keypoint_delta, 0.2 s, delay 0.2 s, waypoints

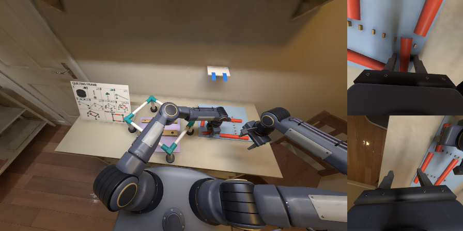R 387 588 252, 0 100 -1, -31 1 95, 65. L 266 759 396, 0 100 0, 12 0 -99, 46. Base. Camera 779, 0 81 59, 100 0 0

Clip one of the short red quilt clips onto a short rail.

R501500500499499500500499500 L500498500494501540504501461 B500500500
